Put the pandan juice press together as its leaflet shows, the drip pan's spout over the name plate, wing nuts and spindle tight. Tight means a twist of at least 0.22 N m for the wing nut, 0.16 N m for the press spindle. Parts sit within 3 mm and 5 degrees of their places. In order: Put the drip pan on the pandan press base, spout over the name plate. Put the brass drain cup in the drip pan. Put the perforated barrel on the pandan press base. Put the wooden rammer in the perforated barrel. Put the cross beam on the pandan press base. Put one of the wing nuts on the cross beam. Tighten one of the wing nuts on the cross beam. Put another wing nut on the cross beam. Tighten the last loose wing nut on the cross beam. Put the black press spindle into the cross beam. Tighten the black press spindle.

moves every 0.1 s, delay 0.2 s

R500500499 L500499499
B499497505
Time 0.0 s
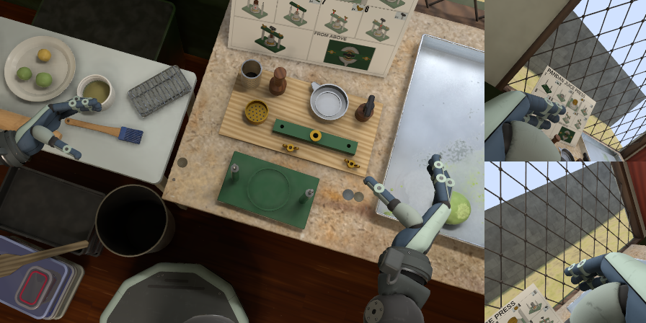C578 R557654280471526592595502530081t513490603i518589604m503590605r489590602e492615225 L432687306598495482482488402081t513510603i518411604m503411605r489410602e332662246

B495490517
B491480535
B487470551
B484463562
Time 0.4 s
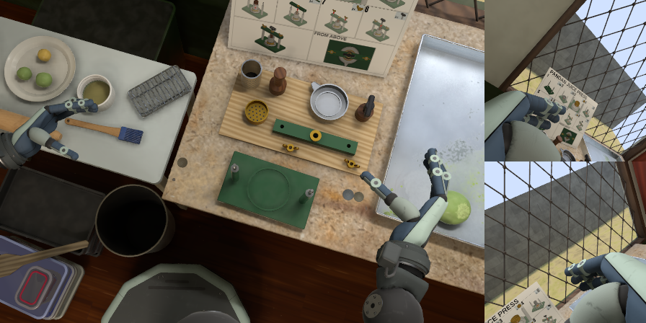C578 R555654284466527590594501535081t513490603i518589604m503590605r489590602e494615225 L429687304599495487486488402081t513510603i518411604m503411605r489410602e333662239

B482459568
R502500499 B482458570
B484461566
B486467557
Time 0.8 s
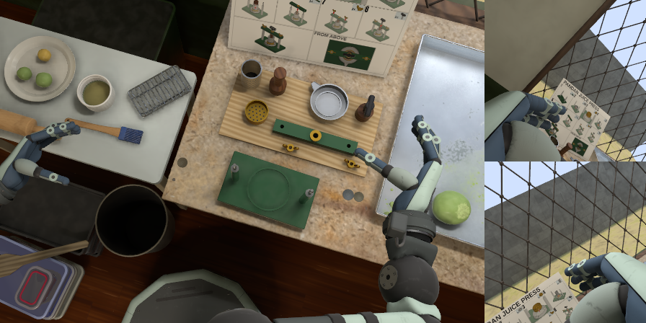C578 R552654295450526582586502552081t513490603i518589604m503590605r489590602e502615227 L425686291600496506505488401081t513510603i518411604m503411605r489410602e341662210

B489475544
B493484528
hold
hold
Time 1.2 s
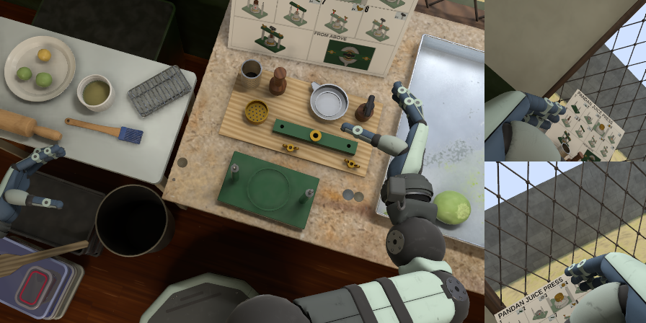C578 R548654304439526575578502563081t513490603i518589604m503590605r489590602e506615230 L422687283598496519519488402081t513510603i518411604m503411605r489410602e350662192

hold
hold
hold
L503499498
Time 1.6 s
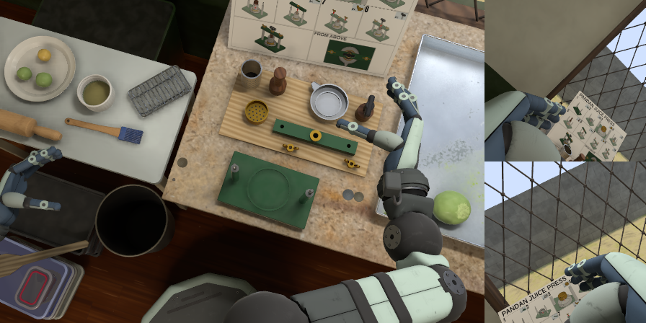C578 R546654305439527575578502563081t513490603i518589604m503590605r489590602e506615230 L421687284598495519519488402081t513510603i518411604m503411605r489410602e350662192

hold
hold
hold
hold
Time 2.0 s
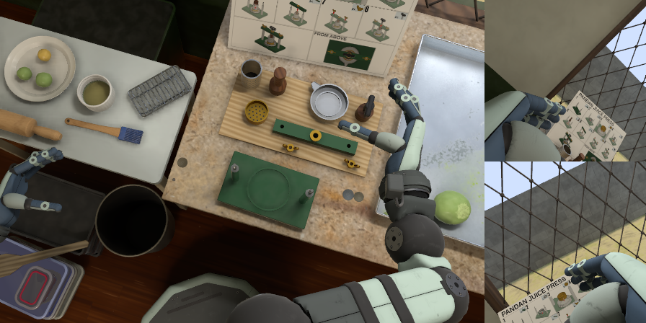C578 R547654305439526575578502563081t513490603i518589604m503590605r489590602e506615230 L421687283598495519519488402081t513510603i518411604m503411605r489410602e350662192

hold
hold
Ri501500500r500489501
Rm501500500r500467495
Ri502500500m502500500r501448474
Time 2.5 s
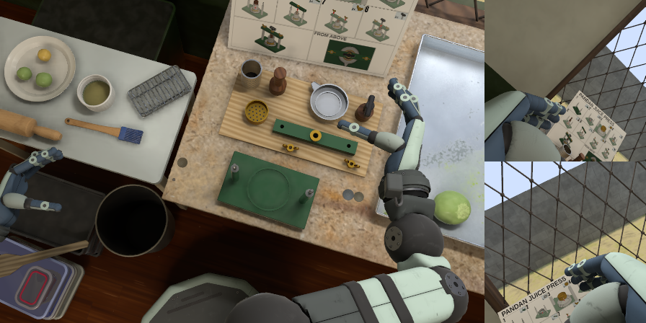C578 R547654305439526575578502563081t513490603i518589604m503590605r489588602e506615230 L421687283598495519519488402081t513510603i518411604m503411605r489410602e350662192

Rr502455458
Rr502476459
hold
Rr501501491
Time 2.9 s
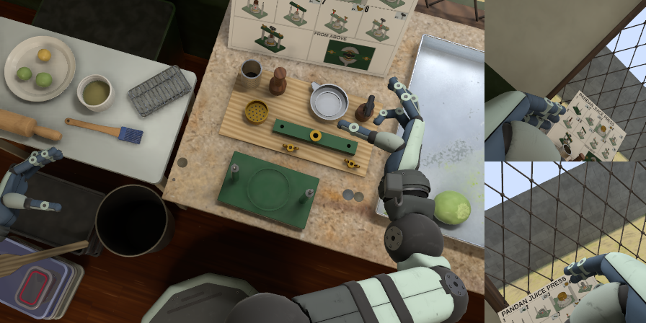C578 R547654305439526575578502563081t513490603i520589604m505590605r491535572e506615230 L421687283598495519519488402081t513510603i518411604m503411605r489410602e350662192

Rt500501500i500497501m500499500r500500497
R501503502499499499500t500504501i500493501m500496500e504499500
R502509506497498498500t500507501i500490501m500492500e509498499
R504519513493495495500t500509501i500489500m500490500e515501509
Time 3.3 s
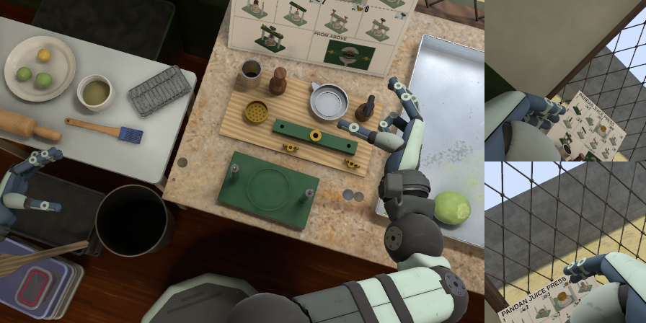C578 R547654305439526575578502563081t513490603i520588605m505589605r492534556e506615230 L421687283598495519519488402081t513510603i518411604m503411605r489410602e350662192

R506530521489492491500t500511501i500490500m500489500
R506539528487490489500t500511500i500490500m500489500
R506543531487489488500t500511500i500489500m500489500
R505544530487489487500t500510500i500489500m500489500
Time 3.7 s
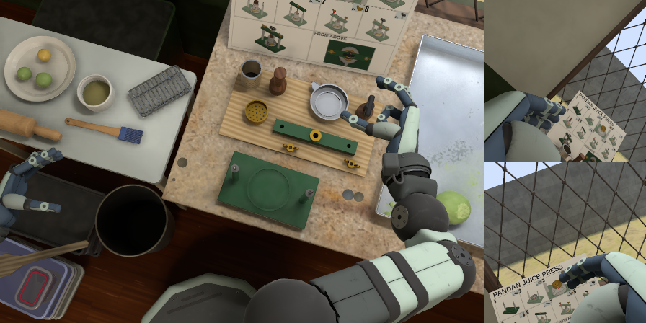C578 R548666313436543563571502571060t513502605i520573605m505576605r492534556e514617237 L421687283598495519519488402081t513510603i518411604m503411605r489410602e350662192

R505543529487489486500t500511500i500489500m500488500
R505543529487489485500t500511500i500489500m500488500e507527539
R505543529488489485500t500510500i500495500m500489500e505530538
R504544529489489485500t500509500i500495500m500495500
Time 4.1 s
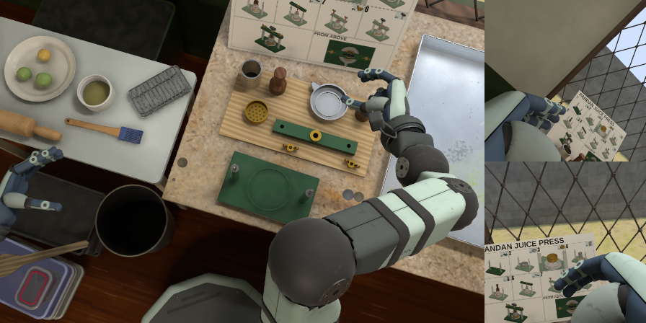C578 R550686325438566542559504581034t513515605i520559606m505562605r492534556e519626253 L421687283598495519519488402081t513510603i518411604m503411605r489410602e350662192

R504545529490488485500t500504500m500496500
R504545529490488484500t500504500
R504545528491489483500t500505499i500496499m500496499r500500499
R503545528492489483500t500501500i500500499m500499500r500501500
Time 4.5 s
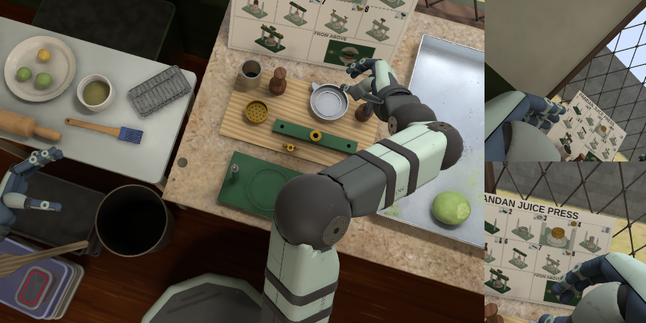C578 R553705338450584520545506589021t513522605i520555606m505555605r492534556e522639266 L421687283598495519519488402081t513510603i518411604m503411605r489410602e350662191

R502546527492489483500t500501500r500501500
R503546526493489483500i500502500r500500501
R503546525494489482500
R502547523494489482500r500499500
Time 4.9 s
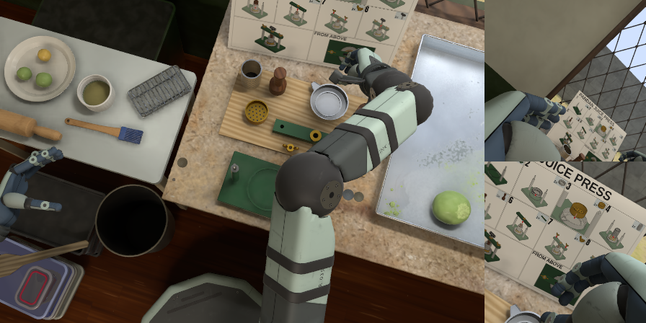C578 R554722348467594504534508594017t513524605i520554605m505554605r492534555e523651274 L421687283598495519519488402081t513510603i518411604m503411605r489410602e350662191

R501545520495490483500
R501537514497492487500
R501525508498494491500
R500512502499497495500
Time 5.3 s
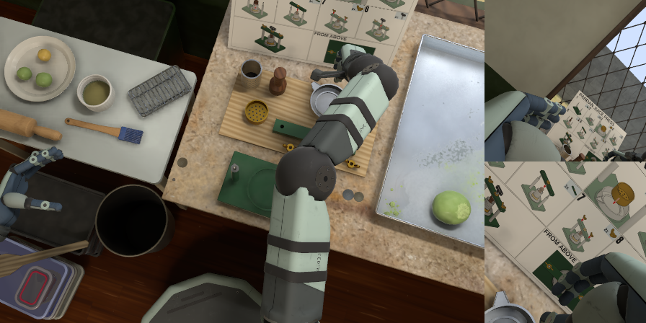C578 R556743358493599492520509598018t513524605i520555605m505554605r492533556e524672281 L421687284598496519519488402081t513510603i518411604m503411605r489410602e350662191

hold
hold
R500499499
hold
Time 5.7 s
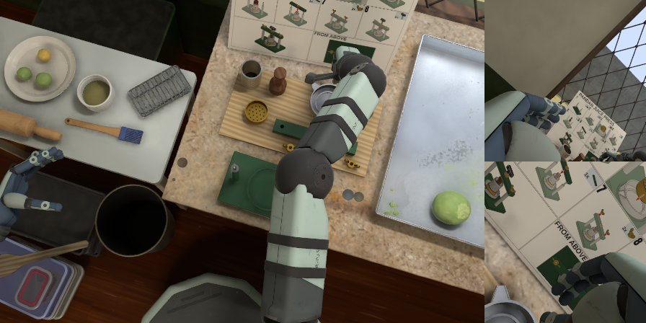C578 R557747359498600491518509598018t513524605i520555605m505554605r492533556e524675281 L421687283598495519519488402081t513510603i518411604m503411605r489410602e350662191

hold
R501503499
R501508499
R502515500501501500500
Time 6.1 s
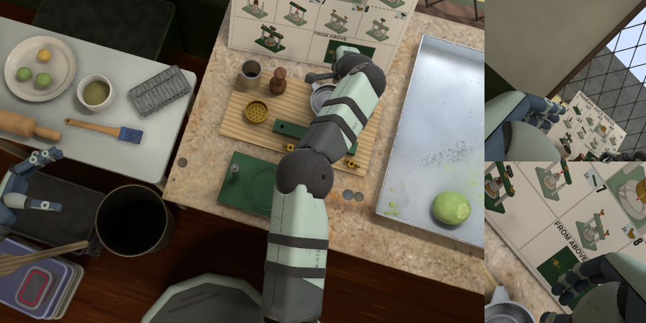C578 R557747359498600491518509598018t513524605i520555605m505554605r492533556e525675281 L421687283598495519519488402081t513510603i518411604m503411605r489410602e350662191

R503521502501502500500
R502521502
R502516500500502500500
R501509499
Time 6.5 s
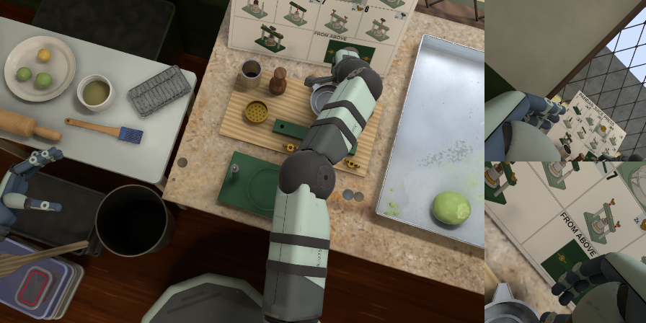C578 R558755360498600492520509598018t513524605i520555605m505554605r492533556e527681282 L421687283598495519519488402081t513510603i518411604m503411605r489410602e350662191

hold
hold
hold
hold
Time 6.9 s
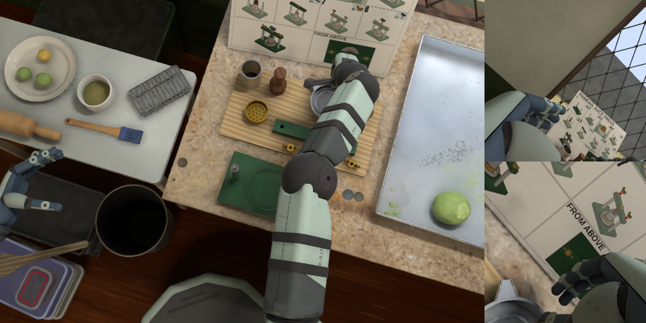C578 R558758360498600492521509597018t513524605i520555605m505554605r492533556e528683282 L421687283598495519519488402081t513510603i518411604m503411605r489410602e350662191

hold
R499498498
R499498497
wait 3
R500504499
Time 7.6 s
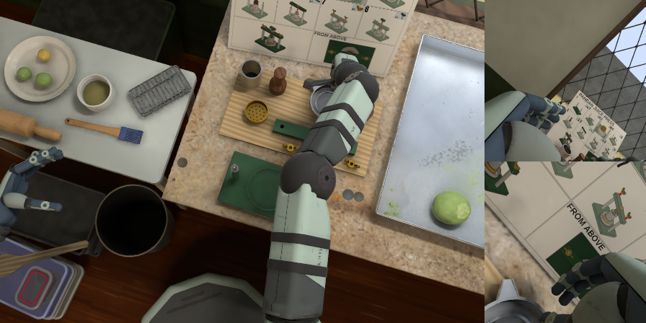C578 R558757360498600492521509597018t513524605i520555605m505554605r492533556e527682282 L421687283598495519519488402081t513510603i518411604m503411605r489410602e350662191

R500509499
R500514499
R500515499500499499500
R500513498
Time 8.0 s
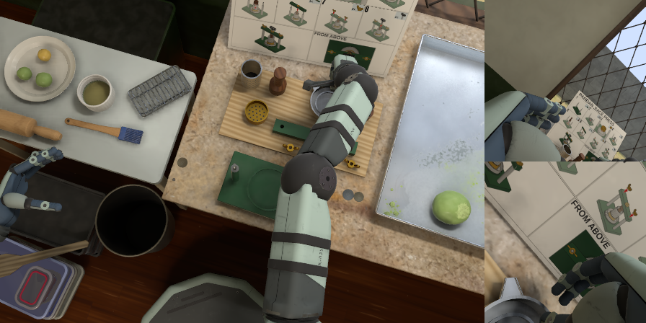C578 R558760360498600492521509597018t513524605i520555605m505554605r492533556e528684282 L421687283598495519519488402081t513510603i518411604m503411605r489410602e350662191

R500509498
hold
hold
hold
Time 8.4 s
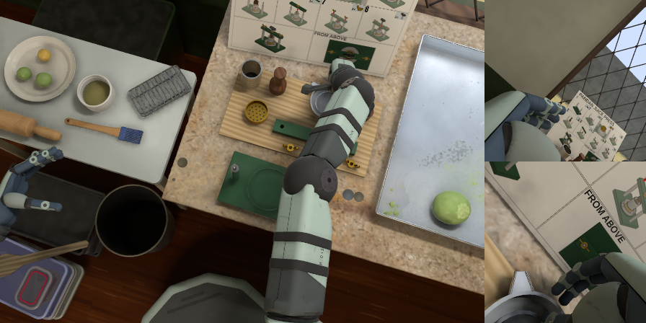C578 R558765360499600491520509598018t513524605i520555605m505554605r492533556e529689282 L421687283598495519519488402081t513510603i518411604m503411605r489410602e350662191

hold
Rt500504500i500498501m500496500
Rt500506500i500497501m500495500
Ri500496500m500495500
Rt500506500i500494500m500495500
Rt500505500i500494500m500495500
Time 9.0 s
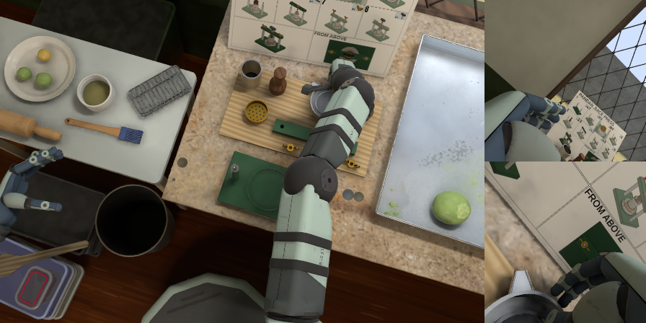C578 R558765360499600491520509598010t513529605i520552606m505550605r492533556e529689282 L421687283598495519519488402081t513510603i518411604m503411605r489410602e350662191

Rt500505500i500494500m500495500
Rt500503500i500493500m500494500
Rt500508497i499496498m500497498
Rt502522490i498490495m499491494r500500498
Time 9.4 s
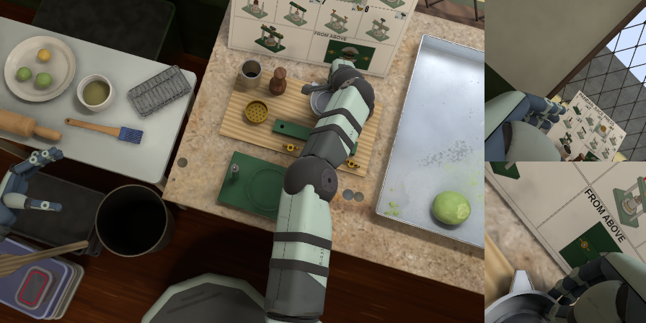C578 R558765360499600491520509598000t513533605i520546606m505545606r492533556e529688282 L421687283598495519519488402081t513510603i518411604m503411605r489410602e350662191

Rt505533480i496486491m499485489
Rt506535477i496484491m498483488r500500497
Rt506534478m499482489
Rm499483489r500500498
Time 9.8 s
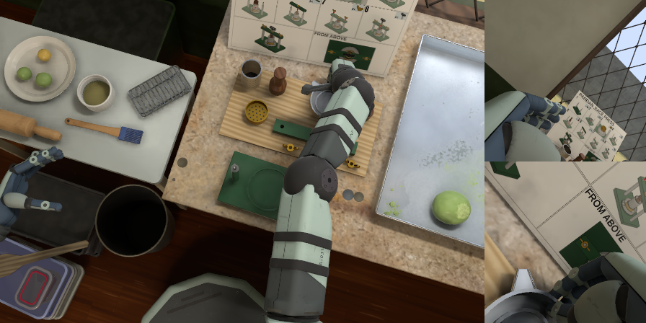C578 R558765360499600491520509598000t513536604i521543604m504544605r492533554e529689282 L421687283598495519519488402081t513510603i518411604m503411605r489410602e350662191

Rr500500498
Rr500500498
R499496497500499500500
R498490494500496500500r500500498e495497502
R496482488500492500500
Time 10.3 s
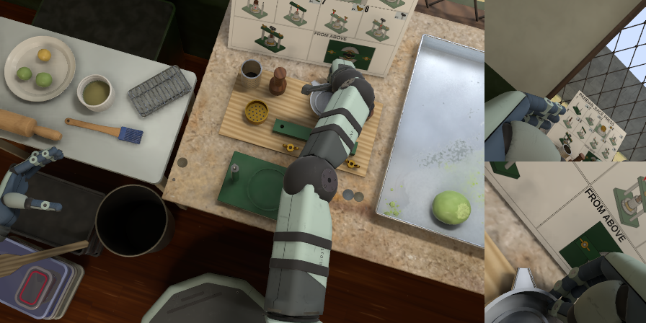C578 R558765360499600491520509598000t513536604i520543604m505544605r492533551e529688282 L421687283598495519519488402081t513510603i518411604m503411605r489410602e350662191

R494472481500487500500
R493464476500483501500r500501498
R492460474500482501500
R491459473500481500500
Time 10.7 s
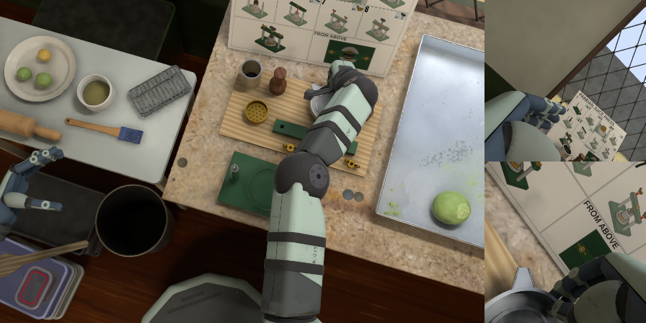C578 R557757355500600492506508599000t513536604i520543604m505544604r492533549e522680282 L421687284598495519519488402081t513510603i518411604m503411605r489410602e350662191

R490459473499480500500
R489459475499480500500r500501499
R489459476499481500500
R489459477499481500500e505467490
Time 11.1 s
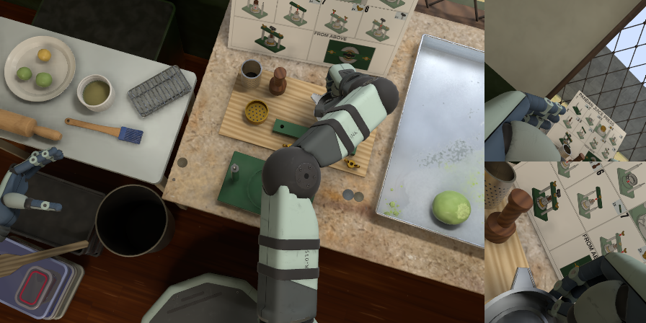C578 R553741344502600492479508597000t513536604i520543604m505544604r492534548e518667280 L421687283598495519519488402081t513510603i518411604m503411605r489410602e350662191

R489459477499480501500e511461485
R488458477499480501500e514459482
R487459478499480500500e513462480
R486459479499481500500e512464478
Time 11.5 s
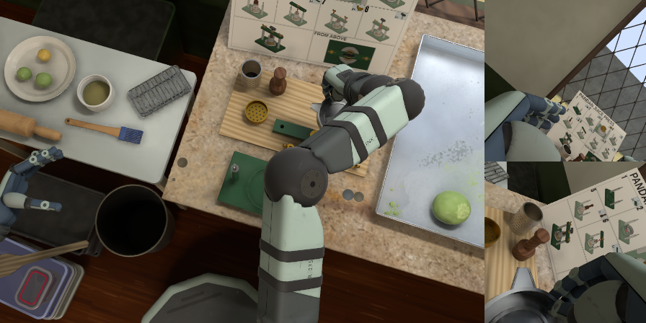C578 R548725335504600493453508588000t513536604i520543604m505544604r492535547e521652274 L421687283598495519519488402081t513510603i518411604m503411605r489410602e350662191

R484459479499481500500e513467477
R482460478499480500500e512469475
R480463477499480500500e511472474
R477470476499481500500e506475475
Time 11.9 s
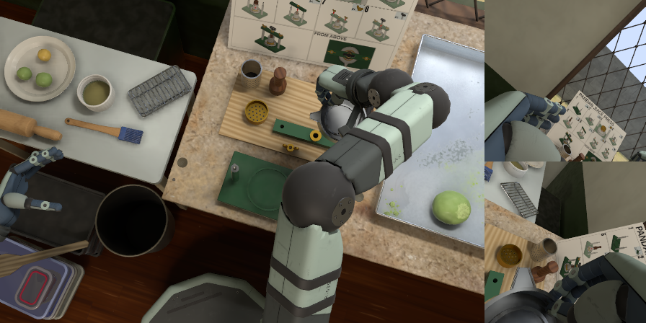C578 R542708327506600494431508571000t513536604i520543604m505544604r492535547e526637264 L421687283598495519519488402081t513510603i518411604m503411605r489410602e350662191

R473479474500481500500e499479478
R470493472500481500500e494484482
R470509472499481500500e492489487
R473523474499481500500e488497498
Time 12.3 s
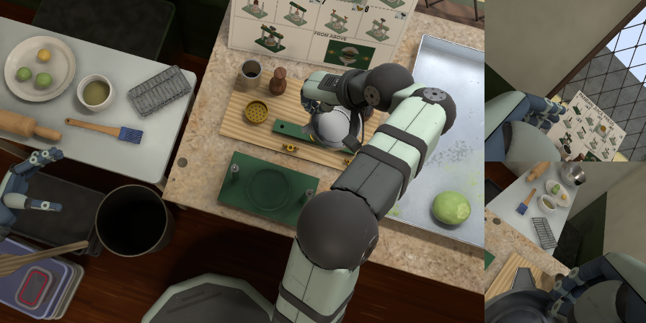C578 R534698318507600496415508552000t513536604i520543604m505544604r492535547e527629256 L422687283598495519519488402081t513510603i518411604m503411605r489410602e350662191

R477531476499481500500e485504507
R481536479499481500500e489508511
R483538480499481500500e491511514
R485539481500481501500
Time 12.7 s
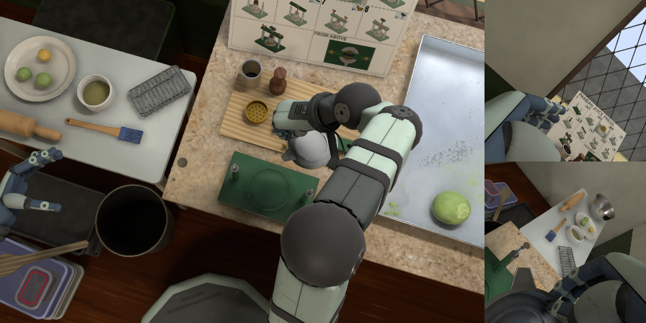C578 R522706308508600498404509527000t513536604i520543604m505544604r492535547e521627254 L421687283598495519519488402081t513510603i518411604m503411605r489410602e350662192

R486540482500481500500
R486540483500481500500
R487540484500481500500
R489539484500483500500
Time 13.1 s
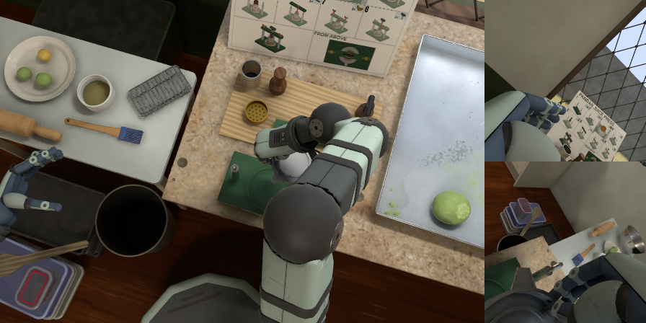C578 R515723301508600500400508499000t513536604i520543604m505544604r492535547e517633261 L421687283598495519519488402081t513510603i518411604m503411605r489410602e350662192

R491535485500487500500
R492531487500491500500
R493528488500493500500
R493526490500494500500
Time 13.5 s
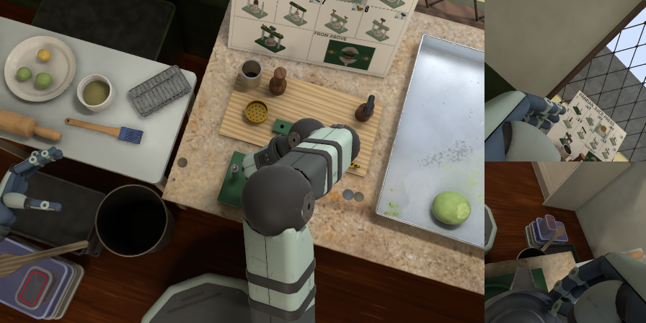C578 R510739295508600502403508476000t513536604i520543604m505544604r492535547e511642268 L421687283598495519519488402081t513510603i518411604m503411605r489410602e350662191

R494525490500495500500
R495521491500496500500
R497515493500497500500
R498508496
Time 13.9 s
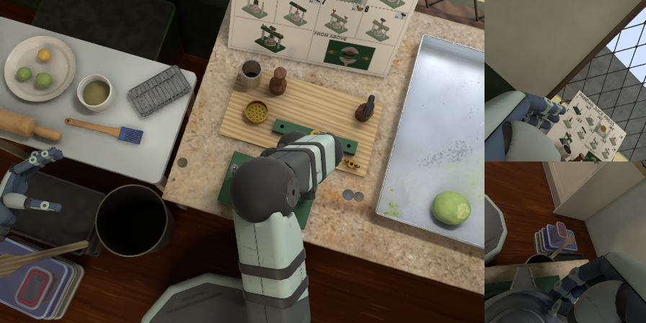C578 R507751291508600502406508467000t513536604i520543604m505544604r492535547e507650272 L421687283598495519519488402081t513510603i518411604m503411605r489410602e350662191

R499503498
hold
hold
hold
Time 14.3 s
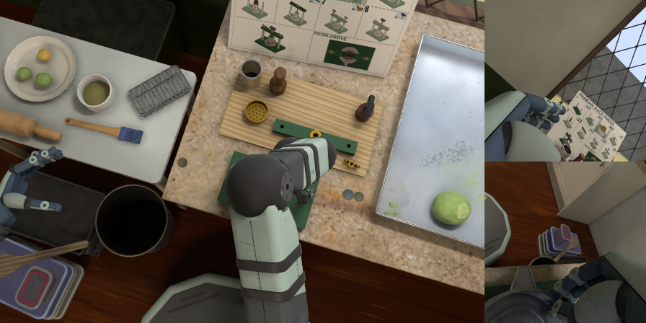C578 R506756290508600502407508464000t513536604i520543604m505544604r492535547e506653274 L421687283598495519519488402081t513510603i518411604m503411605r489410602e350662191

hold
R501498499501500499500
R501499500
R501499500
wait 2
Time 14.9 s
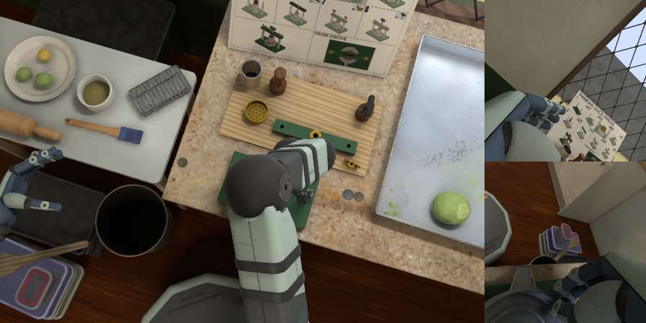C578 R506756290508600503407509464000t513536604i520543604m505544604r492535547e505652273 L421687283598495519519488402081t513510603i518411604m503411605r489410602e350662191

hold
R501501499500499499500i496485493m498483489r500501500
R500503499500498498500
R500504499501498498500
R500504499501498498500
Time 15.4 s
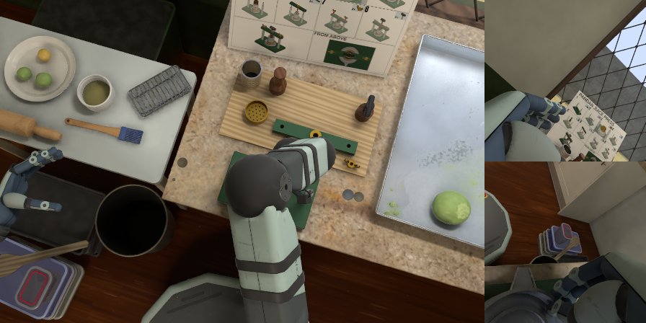C578 R506756290509600503407509464000t513536604i519544605m505544604r492536547e505653274 L421687283598495519519488402081t513510603i518411604m503411605r489410602e350662191

R500504499501498498500i497483491
R499504499501498497500
R500504499501498497500
R500504499501498498500
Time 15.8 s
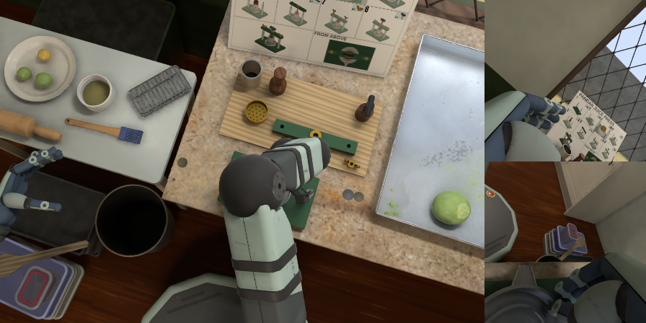C578 R506758290511599504409512461000t513536604i519544605m505544604r492536547e503654274 L421687283598495519519488402081t513510603i518411604m503411605r489410602e350662191

R500505499
R500504499501499499500
R501503499i496485492
R501502499
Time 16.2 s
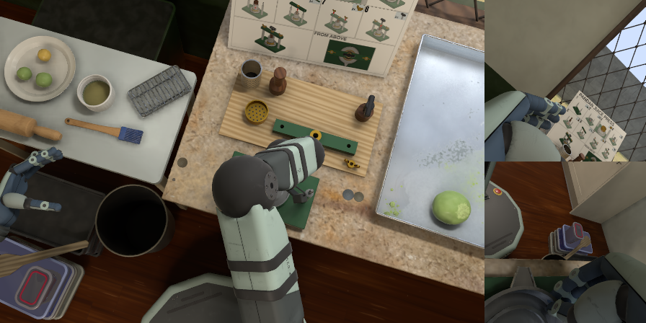C578 R506761290514599506410515459000t513536604i520544605m505544604r492536547e501656274 L421687283598495519519488402081t513510603i518411604m503411605r489410602e350662191

R500502499
R500502499
R500503499
R501503499
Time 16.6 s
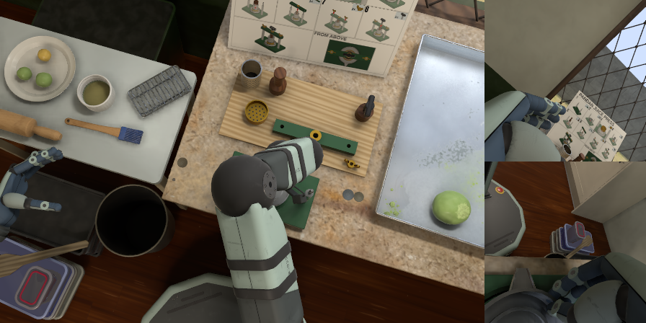C578 R506762290515599506410516459000t513536604i521543605m506544604r492536547e501657274 L421687283598495519519488402081t513510603i518411604m503411605r489410602e350662191

R501502499
R501502499
hold
R501501500
